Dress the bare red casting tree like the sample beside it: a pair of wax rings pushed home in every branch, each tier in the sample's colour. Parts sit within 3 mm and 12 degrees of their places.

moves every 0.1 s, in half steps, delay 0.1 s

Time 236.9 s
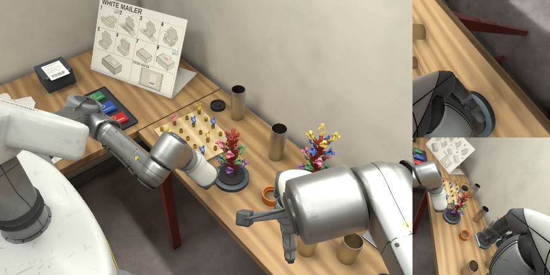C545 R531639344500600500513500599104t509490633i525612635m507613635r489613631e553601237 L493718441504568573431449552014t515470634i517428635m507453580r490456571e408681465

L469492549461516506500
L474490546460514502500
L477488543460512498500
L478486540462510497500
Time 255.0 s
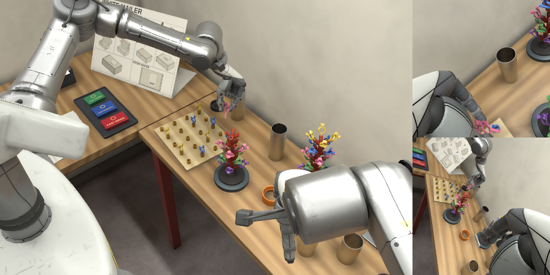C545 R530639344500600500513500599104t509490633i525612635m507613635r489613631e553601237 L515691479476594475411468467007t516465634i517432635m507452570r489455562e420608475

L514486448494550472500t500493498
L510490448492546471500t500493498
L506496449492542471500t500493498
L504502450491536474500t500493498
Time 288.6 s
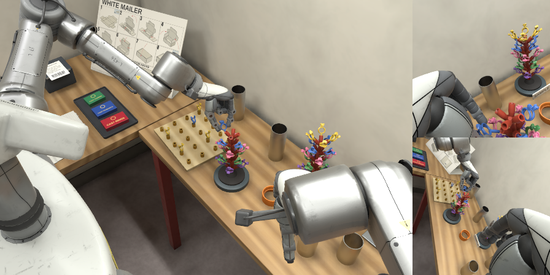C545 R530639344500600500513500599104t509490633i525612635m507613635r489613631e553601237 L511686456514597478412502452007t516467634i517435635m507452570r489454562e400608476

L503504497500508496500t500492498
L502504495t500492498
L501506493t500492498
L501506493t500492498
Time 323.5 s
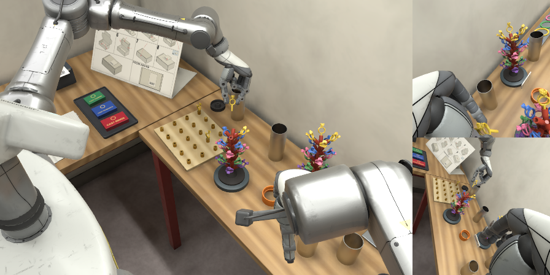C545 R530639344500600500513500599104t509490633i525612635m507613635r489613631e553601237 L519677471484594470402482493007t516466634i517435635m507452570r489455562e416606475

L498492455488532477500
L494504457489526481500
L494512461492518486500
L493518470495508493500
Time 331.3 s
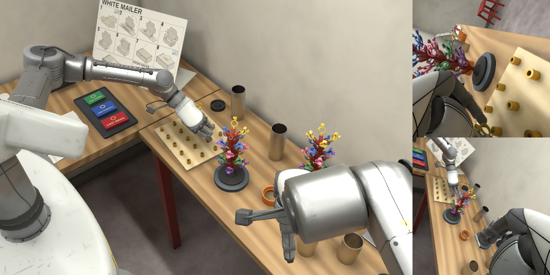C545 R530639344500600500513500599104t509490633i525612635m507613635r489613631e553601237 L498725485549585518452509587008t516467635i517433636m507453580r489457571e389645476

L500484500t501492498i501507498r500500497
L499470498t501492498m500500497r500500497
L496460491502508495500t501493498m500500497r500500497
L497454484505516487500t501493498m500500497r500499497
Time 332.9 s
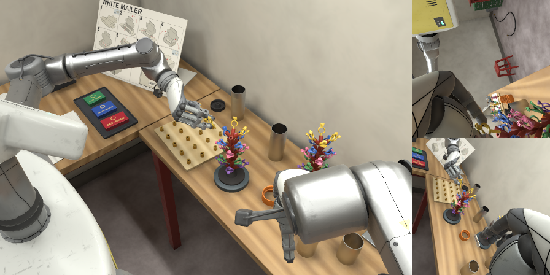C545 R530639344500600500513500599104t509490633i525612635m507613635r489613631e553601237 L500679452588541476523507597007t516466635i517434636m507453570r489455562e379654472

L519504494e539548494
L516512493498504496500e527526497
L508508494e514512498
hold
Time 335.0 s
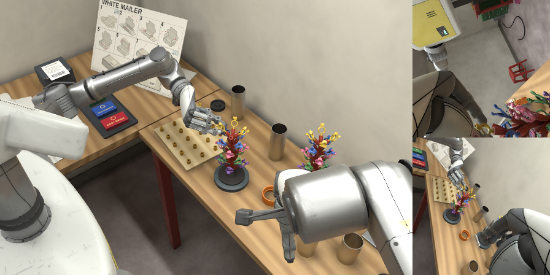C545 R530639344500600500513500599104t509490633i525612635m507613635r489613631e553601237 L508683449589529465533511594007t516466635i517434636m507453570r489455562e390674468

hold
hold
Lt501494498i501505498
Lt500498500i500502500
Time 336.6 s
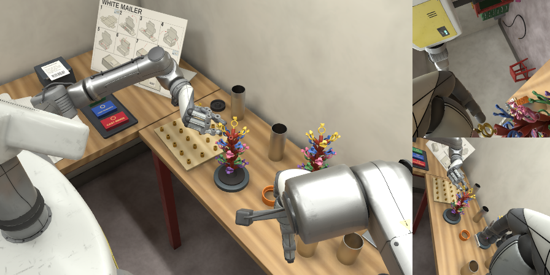C545 R531639344500600500513500599104t509490633i525612635m507613635r489613631e553601237 L507682449589528465533511594013t515470635i516429636m507453574r489457570e390674468

L461472521507484510500m500500502
L467490539511472519500m500500502
L474512555512464527500m500500502
L479532572511460530500m500500502
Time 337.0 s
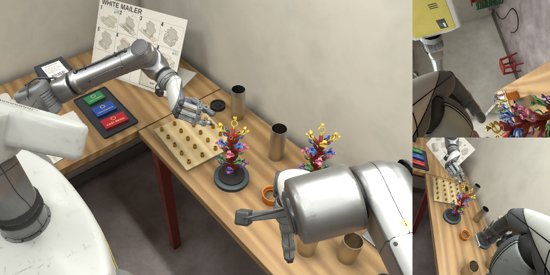C545 R530639344500600500513500599104t509490633i525612635m507613635r489613631e553601237 L500679457590539481518508598013t515470635i516429636m507453577r489457571e380668468

L484542583509460531500m500500502e473452508
L485548592507460530500m500500502e486458508
L488550597503462527500m500500502e500470509
L489552599500464526500
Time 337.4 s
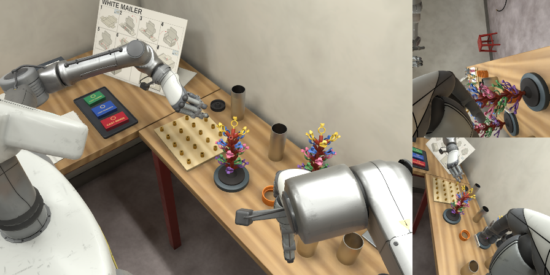C545 R530639344500600500513500599104t509490633i525612635m507613635r489613631e553601237 L496690476580559508488503599013t515470635i516429636m507453579r489457571e373658469

L490554601500466524500
L490552601499468522500
L490554602496470521500
L492550597495472519500e546504510
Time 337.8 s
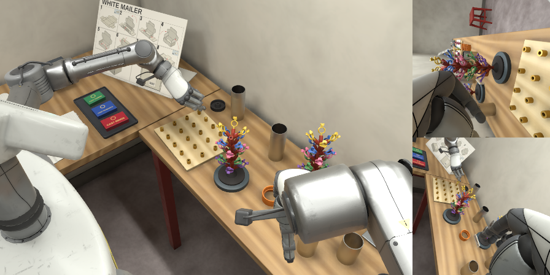C545 R530639344500600500513500599104t509490633i525612635m507613635r489613631e553601237 L493702499565572524464501593013t515470635i516429636m507453580r489457571e377657471

L494546586496476517500
L494536570497480514500
L495532554498484510500
L497526532499490507500
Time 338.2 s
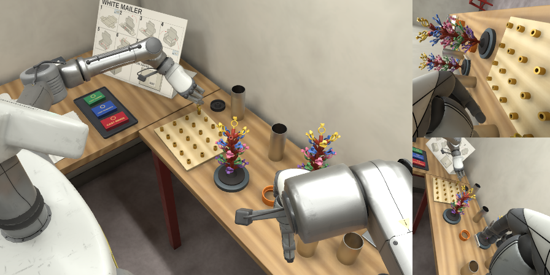C545 R530639344500600500513500599104t509490633i525612635m507613635r489613631e553601237 L491712518551580531449499586013t515470635i516429636m507453580r489457571e386658473

L499522512
L498512501
hold
hold
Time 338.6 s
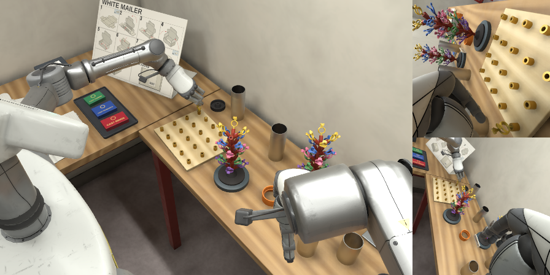C545 R530639344500600500513500599104t509490633i525612635m507613635r489613631e553601237 L491716521549581532447498585013t515470635i516429636m507453580r489457571e389660473

hold
L501520497
L501542497
L499544498
L499530498
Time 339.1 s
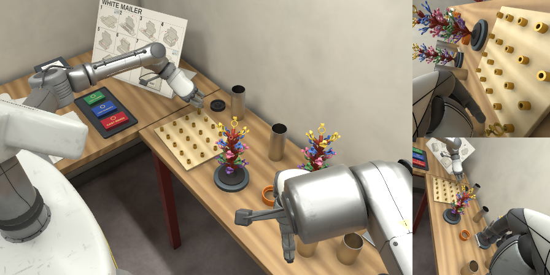C545 R530639344500600500513500599104t509490633i525612635m507613635r489613631e553601237 L491721521549581532447499585013t515470635i516429636m507453580r489457571e391663472

L499514498
L499502498
hold
hold
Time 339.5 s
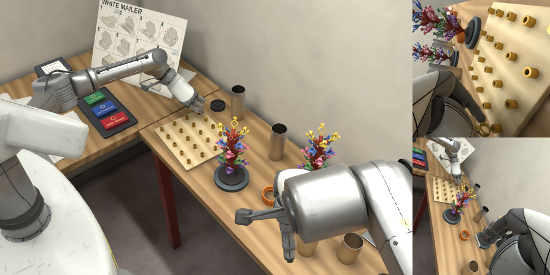C545 R530639344500600500513500599104t509490633i525612635m507613635r489613631e553601237 L491725521549581532447498585013t515470635i516429636m507453580r489457571e392665471

Lt500497500i500503500
Lt501494500i501507500
Lt501494500i501507500
Lt501497500
Lt501495498i501506498m500500499
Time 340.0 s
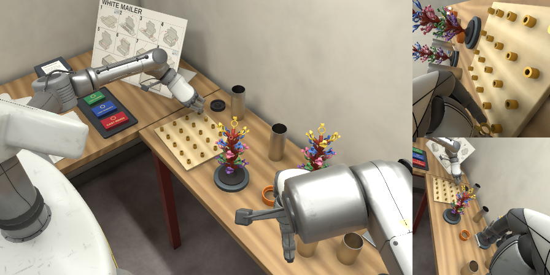C545 R530639344500600500513500599104t509490633i525612635m507613635r489613631e553601237 L491725521549581532447498585008t516467635i517433636m507453580r489457571e392665471

Lt501491497i501509497m500500497r500500497
L499496498t501491497i501508497m500500496
L499482498t501490498i501508498r500500497
L500464496t501491498m500500497r500500497e496480506
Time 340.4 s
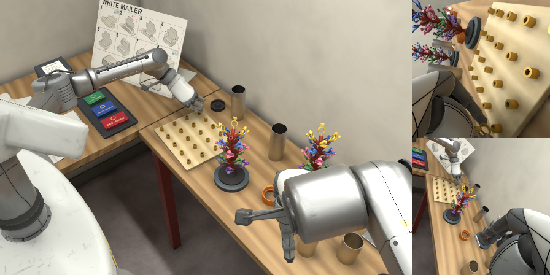C545 R530639344500600500513500599104t509490633i525612635m507613635r489613631e553601237 L491725521549581532447498585006t516466634i517435636m507453577r489457569e392665471

L507444490502494499500t501491498m500500497r500500497e486470508
L518430486504488498500e484466509
L533422475506484499500t501491498m500500497r500499497e487460510
L544420466508482499500
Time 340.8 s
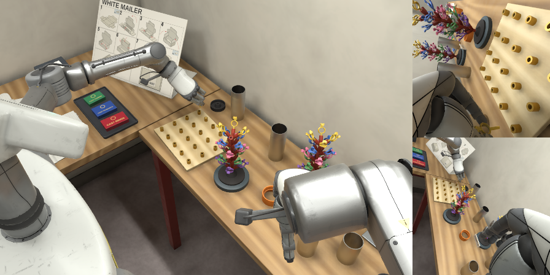C545 R530639344500600500513500599104t509490633i525612635m507613635r489613631e553601237 L493714520548581535443497582006t516466634i517435636m507453574r489457565e388659473

L548424459508482499500t501491498i501509497m500500497r500499498
L544428457507482497500
L543432455507482495500t501491498m500499498r500498499
L540436452507484495500
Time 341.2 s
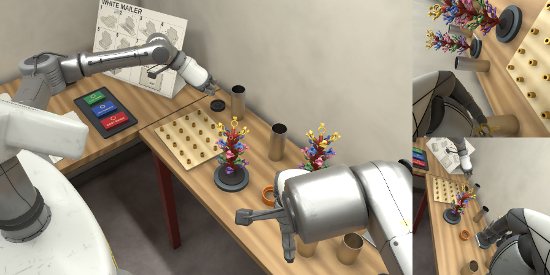C545 R530639344500600500513500599104t509490633i525612635m507613635r489613631e553601237 L503698512542578546432493573006t516466635i517435636m507453571r489456563e386651475

L539438450508484494500
L539442446508484494500
L542442440509482492500
L539442435511482491500
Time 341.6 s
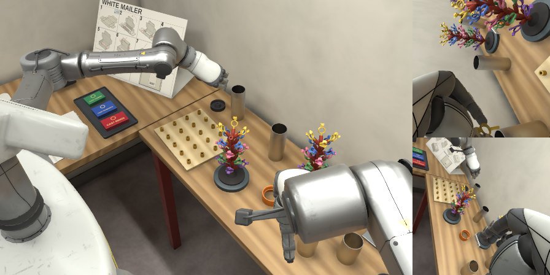C545 R530639344500600500513500599104t509490633i525612635m507613635r489613631e553601237 L512685502539574556424492564007t516466635i517435636m507452570r489454562e389649475

L537444425513482490500
L534446418515480489500
L529452411516480486500
L524460404516480486500
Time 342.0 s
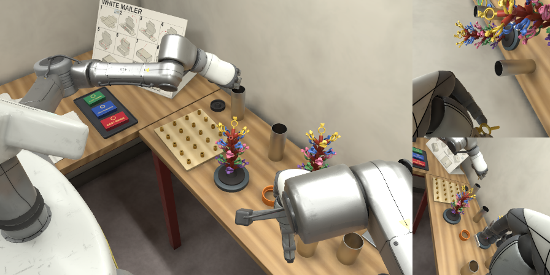C545 R530639344500600500513500599104t509490633i525612635m507613635r489613631e553601237 L520673487535566567415492552007t516466635i517435636m507452570r489454562e397655475

L517472399518480486500
L508480398520482485500
L498492396521484484500
L487504396522484486500
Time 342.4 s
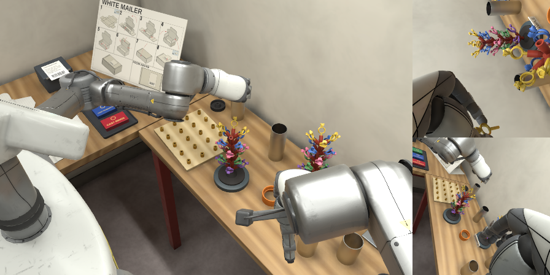C545 R531639344500600500513500599104t509490633i525612635m507613635r489613631e553601237 L523666467531553579408496538007t516466635i517435636m507452570r489454562e412666472

L478516400522484486500
L474526405521486489500
L469536415520488491500
L466542428516490493500
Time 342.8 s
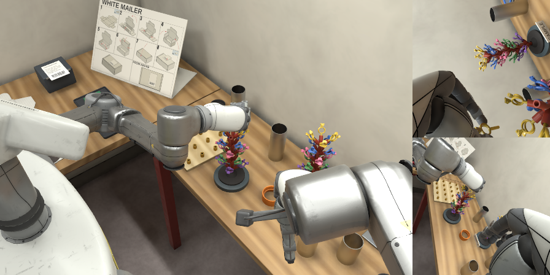C545 R531639344500600500513500599104t509490633i525612635m507613635r489613631e553601237 L520668445526537589404502528007t516466635i517435636m507452570r489454562e425679463

L469542448513494494500
L475540467510496498500
L488532492506496499500
L497524508
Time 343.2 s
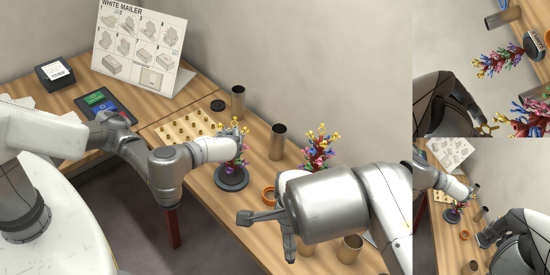C545 R531639343500600500513500599104t509490633i525612635m507613635r489613631e553601237 L514676433524527593403504523007t516466635i517435636m507452570r489454562e428690455

L499514512
hold
hold
Li501507498
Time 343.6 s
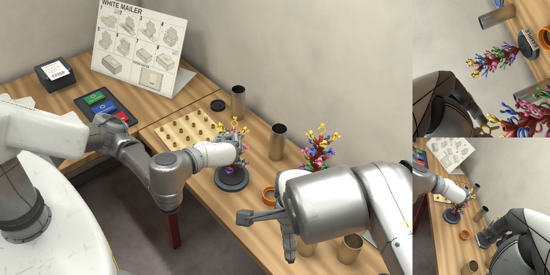C545 R531639344500600500513500599104t509490633i525612635m507613635r489613631e553601237 L513679435522526594403504522007t516466635i517435636m507452570r489454562e426691455

hold
hold
hold
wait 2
L501502502507492510500
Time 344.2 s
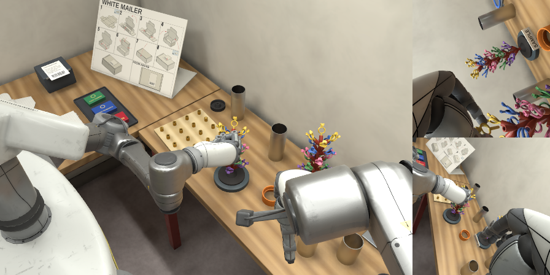C545 R531639344500600500513500599104t509490633i525612635m507613635r489613631e553601237 L513679435522526594403504522007t516466635i517435636m507452570r489454562e426691455

L503504503512486519500
L503504501508490514500e533492494
L502506504502496505500
L499506507
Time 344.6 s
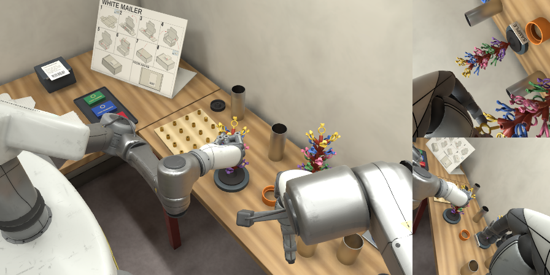C545 R531639343500600500513500599104t509490633i525612635m507613635r489613631e553601237 L514680436514522597401494516007t516466635i517435636m507452570r489454562e431690454

L497506508
L497504503
hold
hold
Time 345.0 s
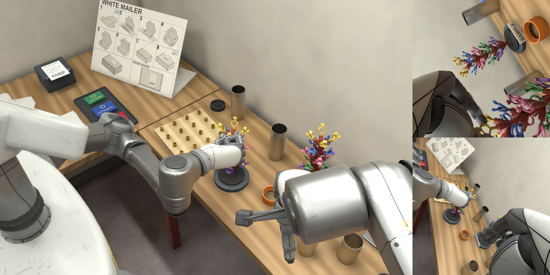C545 R530639344500600500513500599104t509490633i525612635m507613635r489613631e553601237 L514681437514522597401494515007t516466635i517435636m507452570r489454562e430690454

hold
hold
hold
hold
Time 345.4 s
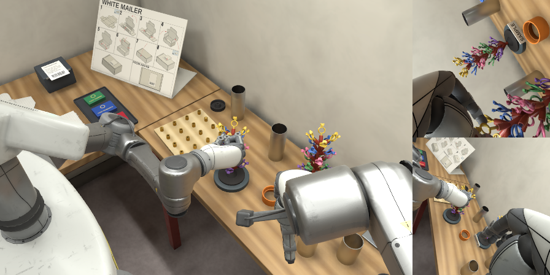C545 R531639343500600500513500599104t509490633i525612635m507613635r489613631e553601237 L514681437514522597401494515007t516466635i517435636m507452570r489454562e430690454

L497504503502500499500
L499508507505500498500
L499510507507500497500
L498508505505500498500
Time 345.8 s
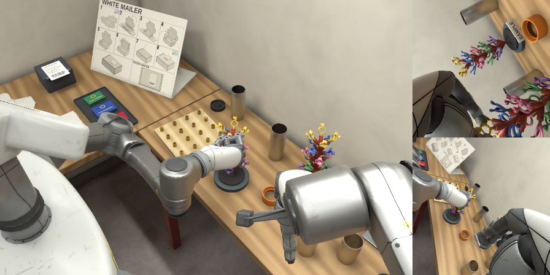C545 R531639343500600500513500599104t509490633i525612635m507613635r489613631e553601237 L514683437514519597401494515007t516466635i517435636m507452570r489454562e429690454

hold
L498500501
hold
hold
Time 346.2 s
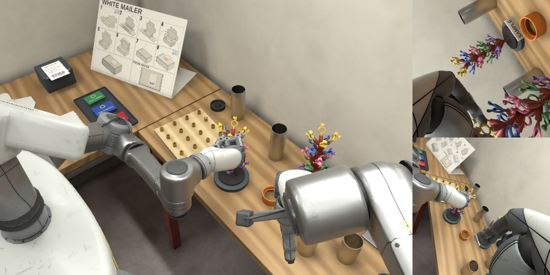C545 R531639343500600500513500599104t509490633i525612635m507613635r489613631e553601237 L515684438514517597401494515007t516466635i517435636m507452570r489454562e428690455

Lt501493498i501506499
Lt500498500i500502500
Lt500501500i500500499
Li500500499
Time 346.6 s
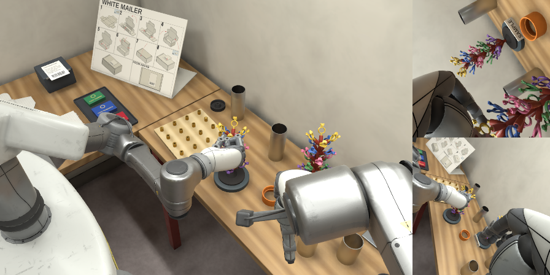C545 R531639343500600500513500599104t509490633i525612635m507613635r489613631e553601237 L515684438514518597401494515008t516467635i517434636m507452569r489454562e429690455

Lt500501500i500499500
Li500499500
Lt500503500i500497500
Lt499505500i499494500m500500502r500501503
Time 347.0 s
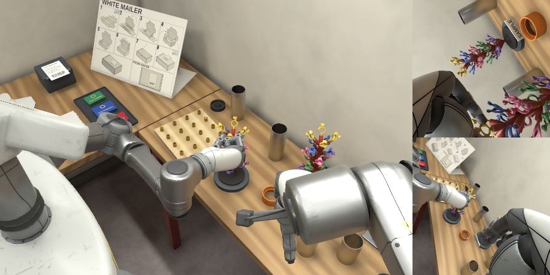C545 R531639344500600500513500599104t509490633i525612635m507613635r489613631e553601237 L515684438514518597401494515010t515468635i517433636m507452569r489454562e428690455

Lt499504499m500499504r500501505
Lt500501499i500497500m500501507r500501506
Lm499500504r500501505
Lm499500502r500501504
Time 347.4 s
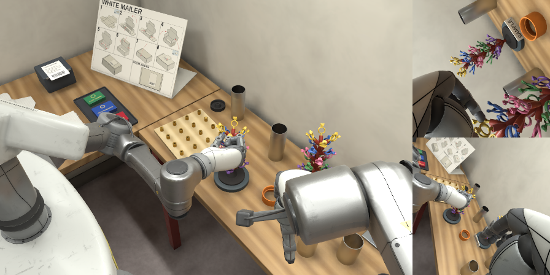C545 R531639343500600500513500599104t509490633i525612635m507613635r489613631e553601237 L515684438514518597401494515016t515472634i516427636m507452575r489455568e428690455

L497496499m500500502
L493486490
L492474477m500500502
L494466472502500499500m500500502e529512481
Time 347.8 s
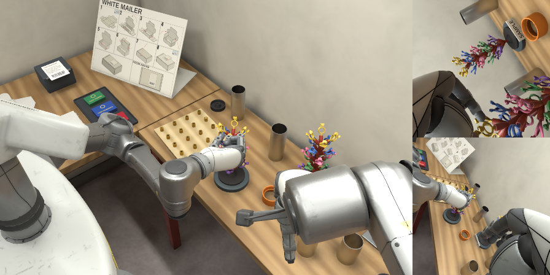C545 R531639344500600500513500599104t509490633i525612635m507613635r489613631e553601237 L514682437514518597401494515016t515472634i517427636m507452577r489456571e429690454

L501460471e531524467
L518452477505498498500m500500502e542528456
L538442481507496495500e556526447
L546428480503498497500e569524433
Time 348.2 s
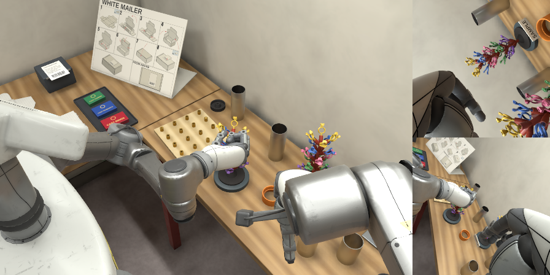C545 R531639343500600500513500599104t509490633i525612635m507613635r489613631e553601237 L517672431513515598401495514016t515472634i517427636m507453579r489456571e437694448

L548422475498502501500e578522420
L544440466497502503500e575514421
L539462459497502503500e564498441
L530478465
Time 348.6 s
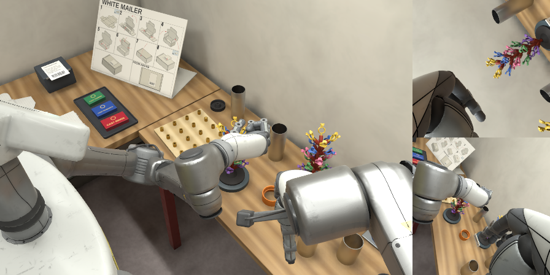C545 R531639343500600500513500599104t509490633i525612635m507613635r489613631e553601237 L527659425513517598401494514016t515472634i517427636m507452580r489456571e453699432

L522488475
L510494487
hold
hold
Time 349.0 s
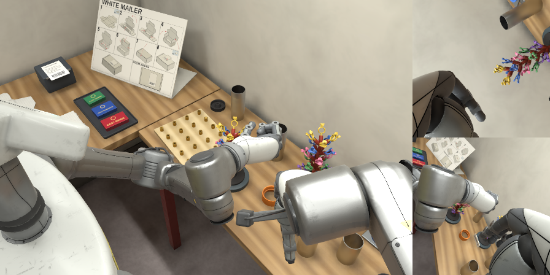C545 R531639344500600500513500599104t509490633i525612635m507613635r489613631e553601237 L532657420513517598401494515016t515472634i517427636m507452580r489456571e460697426

hold
hold
hold
hold
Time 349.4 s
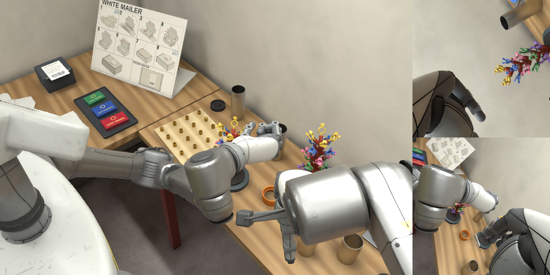C545 R531639343500600500513500599104t509490633i525612635m507613635r489613631e553601237 L532657420514517598401494515016t515472634i517427636m507452580r489456571e460697426

hold
hold
hold
hold
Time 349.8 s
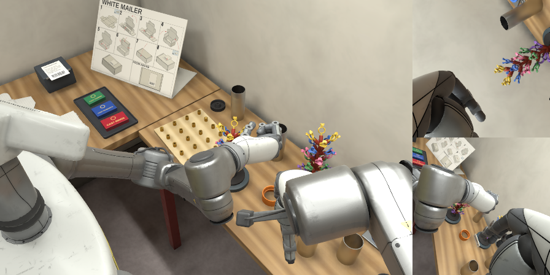C545 R531639343500600500513500599104t509490633i525612635m507613635r489613631e553601237 L532657420514517598401494515016t515472634i517427636m507452580r489456571e460697426

done
